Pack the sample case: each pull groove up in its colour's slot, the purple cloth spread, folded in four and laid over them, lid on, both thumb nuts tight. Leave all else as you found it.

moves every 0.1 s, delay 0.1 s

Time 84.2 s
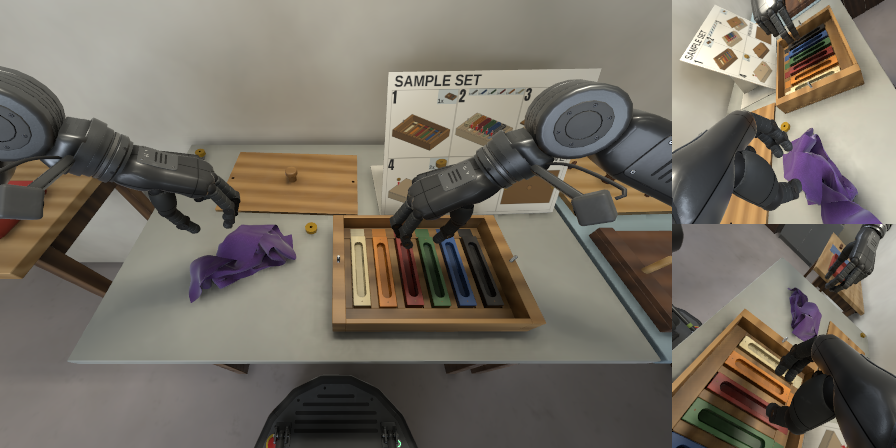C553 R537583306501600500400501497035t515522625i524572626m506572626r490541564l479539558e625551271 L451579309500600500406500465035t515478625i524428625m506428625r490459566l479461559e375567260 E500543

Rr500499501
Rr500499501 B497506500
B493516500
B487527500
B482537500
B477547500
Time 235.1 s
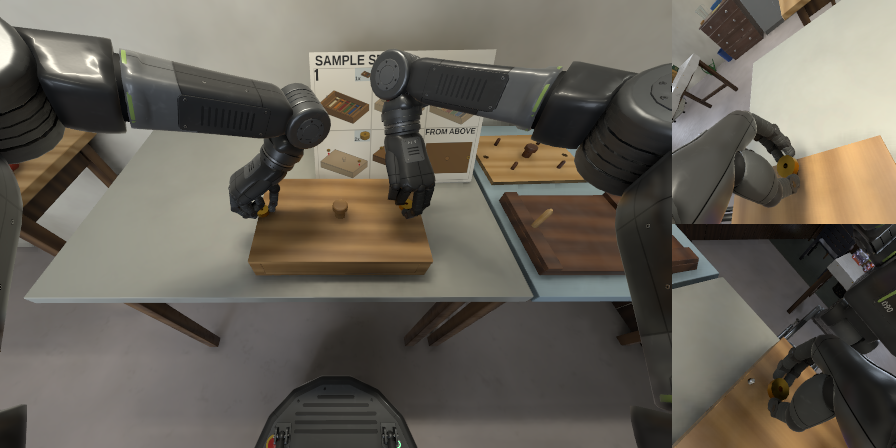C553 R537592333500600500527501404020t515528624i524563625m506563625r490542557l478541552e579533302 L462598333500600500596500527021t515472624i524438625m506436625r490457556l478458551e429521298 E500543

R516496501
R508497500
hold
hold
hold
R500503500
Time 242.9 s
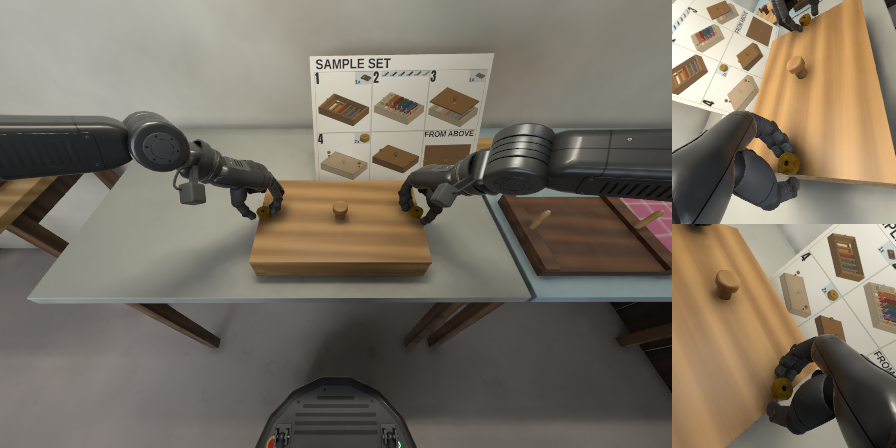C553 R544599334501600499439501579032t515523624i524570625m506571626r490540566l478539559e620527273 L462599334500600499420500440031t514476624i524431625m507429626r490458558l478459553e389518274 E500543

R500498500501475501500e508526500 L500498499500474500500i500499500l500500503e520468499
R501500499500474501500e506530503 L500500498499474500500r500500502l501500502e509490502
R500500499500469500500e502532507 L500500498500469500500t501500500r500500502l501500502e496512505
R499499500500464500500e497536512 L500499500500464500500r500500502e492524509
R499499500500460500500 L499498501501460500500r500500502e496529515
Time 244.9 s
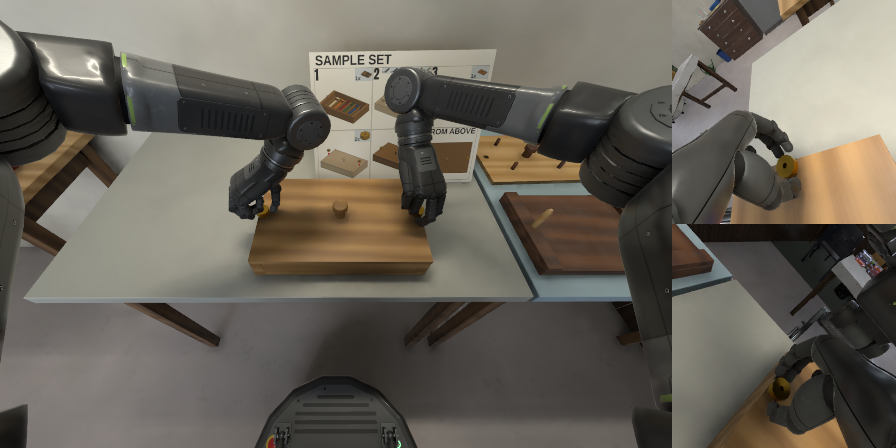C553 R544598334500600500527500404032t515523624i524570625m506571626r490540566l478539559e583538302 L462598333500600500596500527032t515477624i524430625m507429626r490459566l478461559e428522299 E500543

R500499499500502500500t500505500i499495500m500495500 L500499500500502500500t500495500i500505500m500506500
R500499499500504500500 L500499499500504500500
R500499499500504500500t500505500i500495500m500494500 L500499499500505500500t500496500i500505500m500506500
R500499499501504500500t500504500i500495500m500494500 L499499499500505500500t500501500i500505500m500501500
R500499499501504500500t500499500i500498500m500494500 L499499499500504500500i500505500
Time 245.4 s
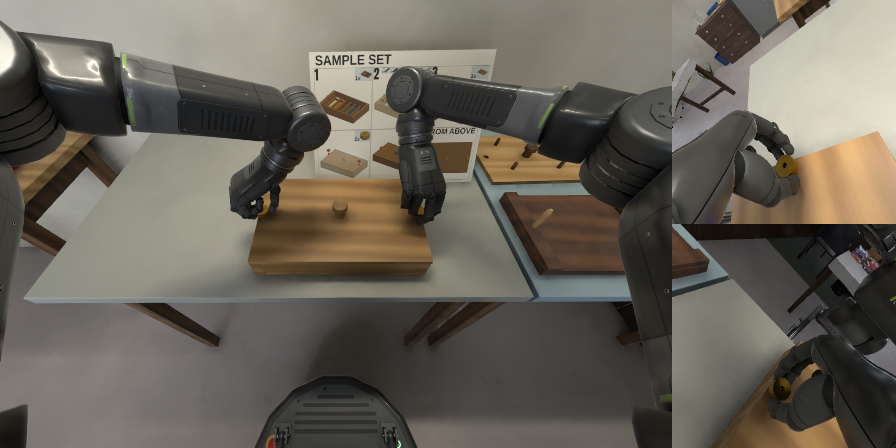C553 R544598334500600500523500403023t515527624i524566625m506566626r490540566l478539559e583538301 L462598333500600500597500523024t515473624i524435625m507434626r490459566l478461559e428522298 E500543

R500499499500508500500t500503499m500498499e501498499 L500499499500507500500i500506500
R500500499500525500500t501508498i499498499m500497498r500500498l501500499 L500499500500524500500t500497499i500501499m500503499
R500499500500544500500t502513497i499496498m500496497r500500497l501500497 L500499500500544499500t500492498i499503498m500505498r500500498l501500499e485488491
R500499499500555500500i499495498r500500497 L500498499500555499500t500494499i499501499m500504499r500500497l501500497
R500499498500557500500i499494499m500494498r500500497l501500497e539500480 L500498498501557500500t500494499
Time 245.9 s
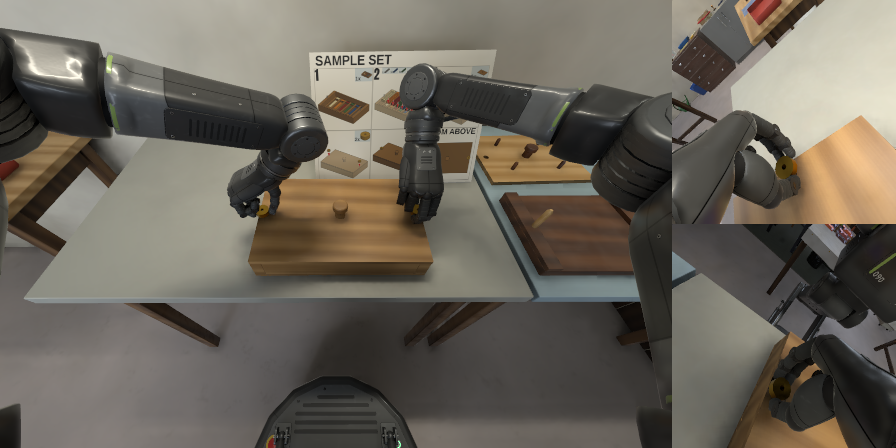C553 R544599334501600500481500402020t514529624i523565625m507564625r490540564l479539557e591539298 L462599334500600500598500480020t516473624i524439625m507436625r490459565l479461559e422518295 E500543

R500499498501558500500r500500497 L499498498501558500500t499493499i500502500m500503499r500500497l501500497
R500498498501558500500r500500497l500500498e544495472 L499498498500558500500t498492498i500503499r500500497e458497479
R500499499500559501500r500500497l500500498 L498499498500558500500t497491498i499504499m499504498l501499498
R500499499500558501500e539491466 L499499498500558500500t497490498m499505498r500500497l500499498
R500499498500558500500r500501497l500501498 L498499499501557499500t497490497i499504499l500500498e447521470
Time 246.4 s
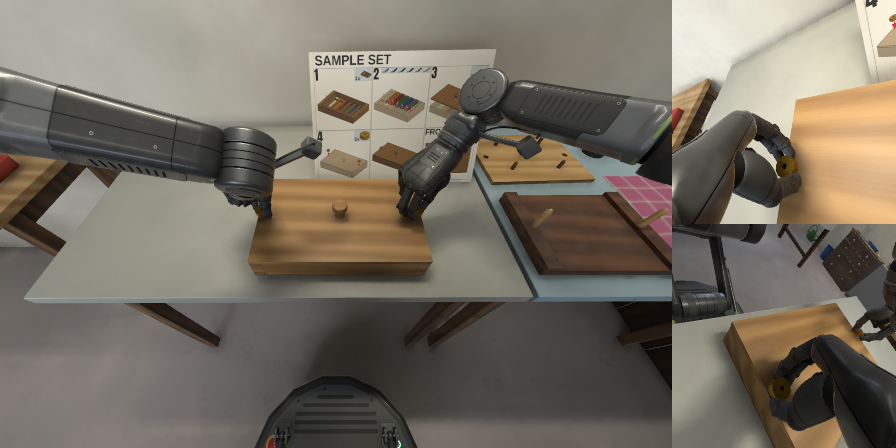C553 R544598334501600500412501453020t514529624i523564626m507563625r490540560l479540554e608538288 L463599334500600499546499411019t517472624i524439625m506437625r490460561l479461555e406517287 E500543

R500499498501557500500 L497499499501557499500r500499497l500500498
R499499498501550500500 L496499500501550499500t497491497l500499498
R499499499501543501500m499494498r500501499l500501499e507474481 L497498500500543500500
R499499499500539500500 L497499501500538500500t496491498i499505498r500499498l500499499
R499499498501534500500 L497498501500534499500
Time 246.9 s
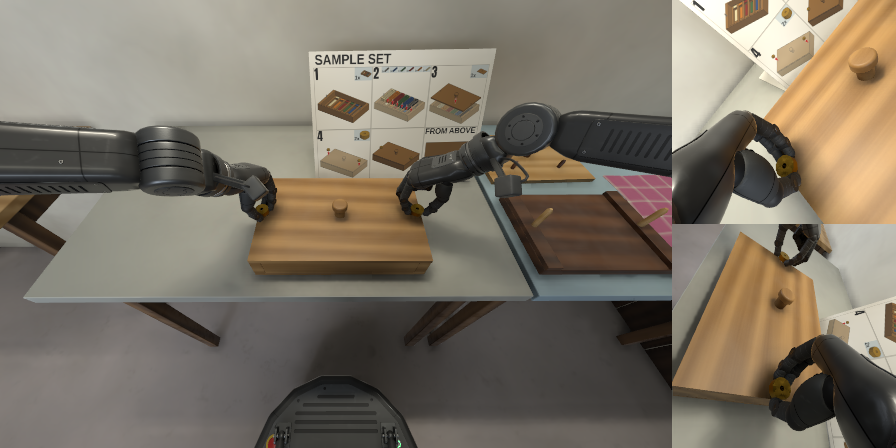C553 R544598335500600499411500546020t515529624i523564626m506563625r490541557l478541552e619525273 L463598333499600499454499411019t517471624i523439625m506436625r490459557l479459552e386524274 E500543

R499499498500531500500m500495498r500501499l500501499 L497498501500530499500e490516496
R499499498500528500500e488476499 L497498502501528499500e490527499
R499499498500528499500e495493502 L497498502501528499500t495491497r499499500l500499500e490533503
R499499498500532499500e502511505 L497498502500532499500e495538506
R499499499500537500500e503521510 L498498502500536500500e501541511
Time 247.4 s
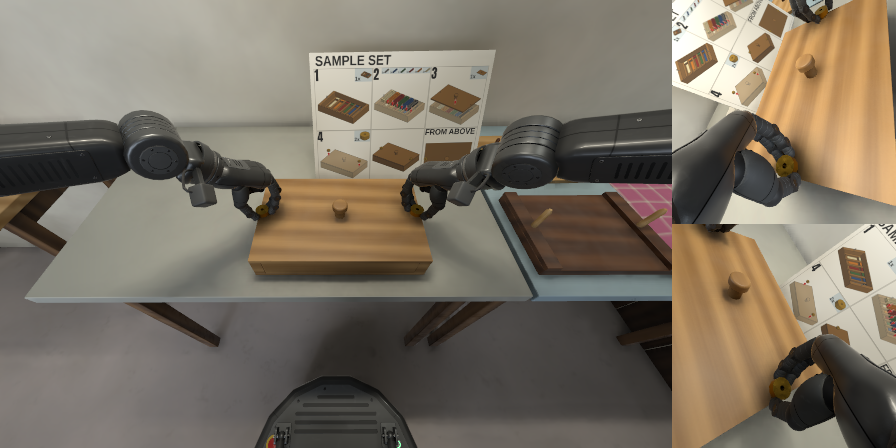C553 R544599334500600500441500581020t514529624i523564626m506564625r490542556l478542551e615516273 L463599333500600500419500442019t517471624i523439625m506436625r490458556l478459551e383533273 E500543

R500499500500542500500e499524516 L498498501500541500500
R500499500500549500500 L498498501500548500500
R500499500500555499500 L498498501499554499500
R499499500500558499500 L499498502499557499500
R500499500500559499500e452492534 L500498502499558499500
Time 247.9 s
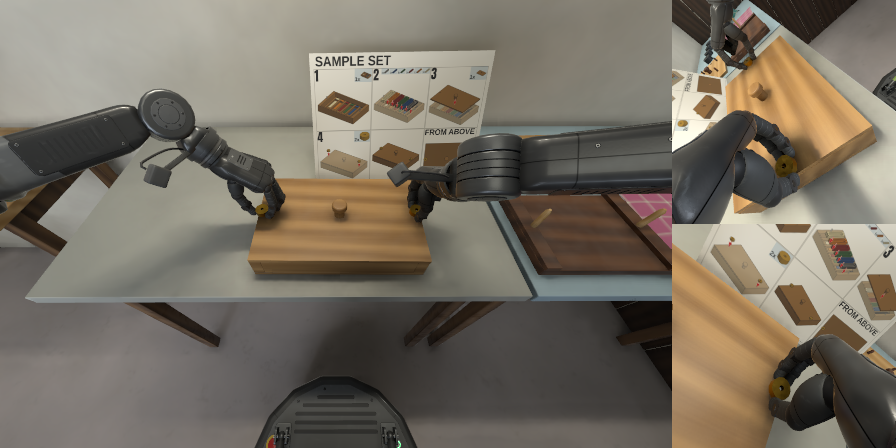C553 R544599335499600500521501598020t515529624i523564626m506563625r490542556l478542551e606522285 L462599334499600500402500522019t515471624i523438625m506436625r490457556l478458551e392548286 E500543

R500499500500558499500 L501498501500558500500e546501534
R500498499500558499500 L501498500500558500500e548495531
R500498499499559499500e454500523 L502498500500559501500t495492498
R500498499499558499500t504512497r499501500 L503498500499558501500e547490522
R500498499499558499500 L503498500499558501500e544477516
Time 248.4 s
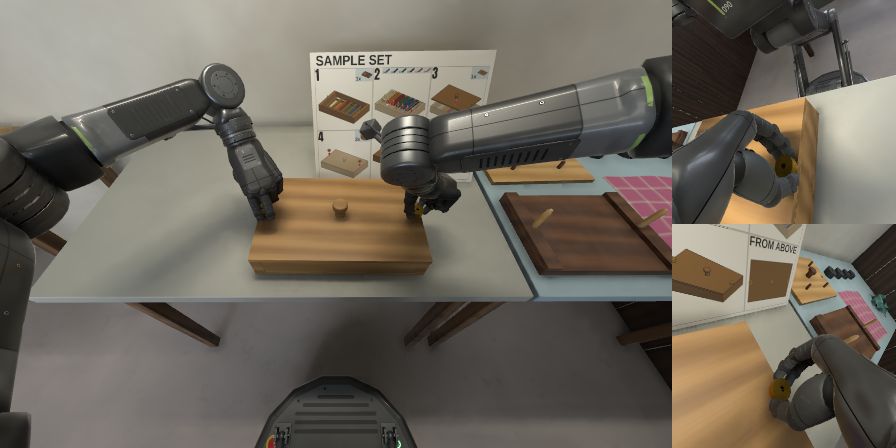C553 R544599334499600500593500536020t513528624i523563625m506563625r490542556l478542551e585521296 L462599334500600501465499594019t515471624i523439625m506436625r490457556l478458551e413547299 E500543

R500499499499555500500e475510512 L503497499499554500500e538469511
R500498499499537500500 L503497499500537500500
R500498499500516500500
hold
hold
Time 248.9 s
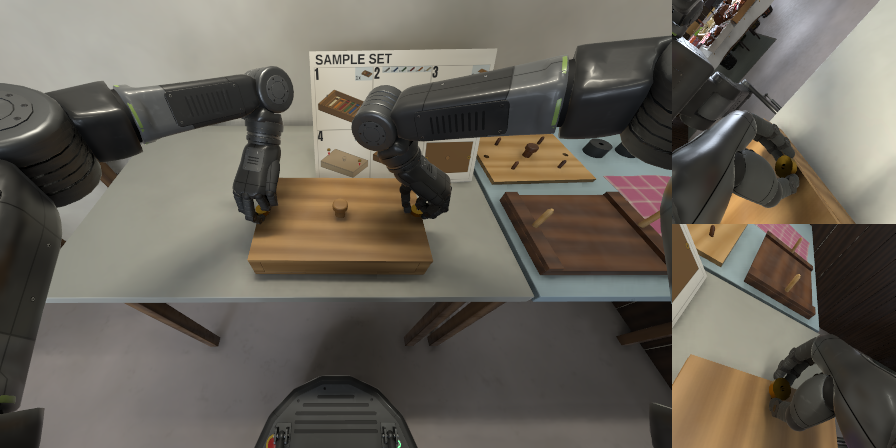C553 R544598334500600501597500475020t514529624i523564626m506563625r490543556l478542551e578523299 L462598334500600500525500597019t514472624i523439625m506436625r490457556l478458551e422538301 E500543

R501498499499499500500t503509498i500496499m500496499 L503498498500499501500t498493498i500503499m500504498
R501498499499494501500t501503500i500499500m500499500 L503498498500494500500t499498500i500501500m500501500
R501498499499475501500t500499500i500501500m500501500e506493495 L503498498500475500500t500501500i500499500m500499500e493501498
R501499499499456500500t500499500i500501500 L503498498500455500500t500501500i500498500m500499500
R500499498499444500500t500498500i500502500m500502500 L501498499499443500500t500502500i500498500m500498500e469503488
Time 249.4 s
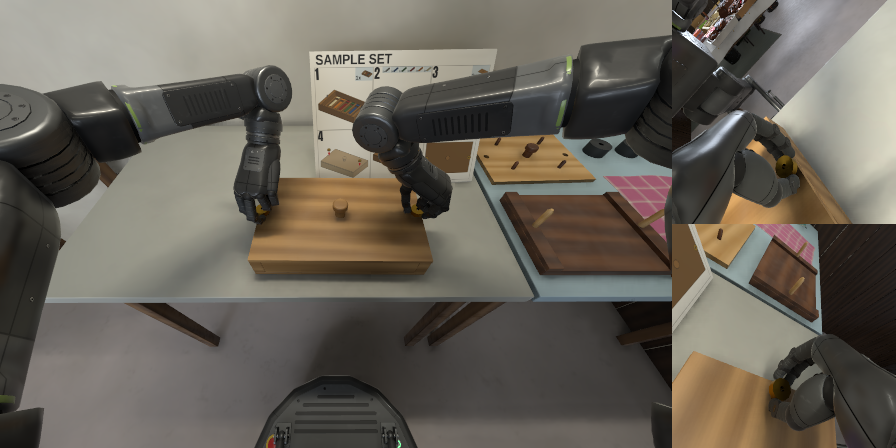C553 R544598334500600501599500487022t514527625i523565626m506564626r490543556l478542551e580521298 L462599333500600501513499599021t514473624i524438625m506435626r490457556l478458551e421538300 E500543

R500499498500441500500t500498500i500503500m500502500 L500499499500441499500t500502500i499498500m500498500
R500499499500441500500t500496500i500505500m500506500r500499501l500499501e537492480 L500498499500441499500t500504500i499497500m500496500e457498479
R500499499500441500500r500499502l501497503 L500498499500441499500t500503500
R500498498500442500500t501499500m500503500r500498506l501497504e545501473 L500498499500442500500t500501500e457493470
R500499498500442501500r500499504l501499505e551513470 L499499499500441500500t501500500i500498500m500499500r500501504l500500502
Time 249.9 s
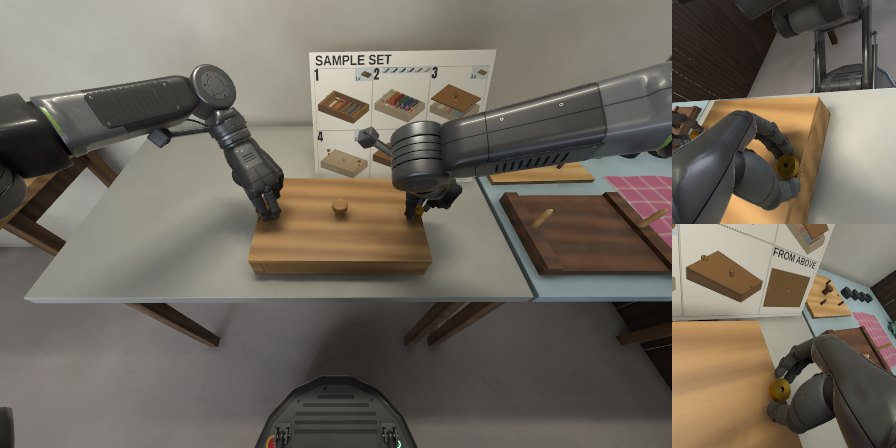C553 R544599334500600500565500576032t514523625i523570626m506570626r490542557l478541552e595517290 L462598334499600500425499566030t514477624i523434625m506431626r490457556l478458551e402538292 E500543

R501499499500442501500l500500503e553521467 L500498499500441500500i501497500l501502505
R501500499500443501500r500498503 L500499499501442499500r501503504l500501503
R501498500501449501500r500498503l500500502 L501498499501448499500r500501505l501502505
R501499500500457501500 L500499498501456499500i500499500r500501505e492471480
R501499500500461501500r500500502l501500502 L500499499500461500500r500499503
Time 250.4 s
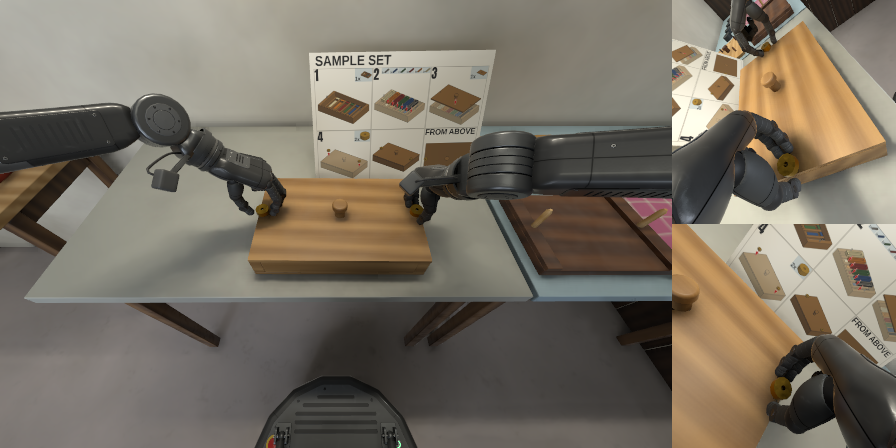C553 R544599334501600500468500595032t515523625i523570626m506571626r490539564l478539557e618525274 L462599334500600499405499468032t515477624i524431625m506430626r490460563l478460557e386529275 E500543

R501499501500466501500r500501501 L500499499500466500500r500500502l500500502e514457493
R501500500500472501500r500501501l501500501 L501500499500471500500
R501498500500475501500r500501501e507519499 L500499499500474500500e521464498
R500498500500475501500e507526501 L500498498500475500500e514478499
R500499499500472500500e505531505 L500499498500473500500e503498502
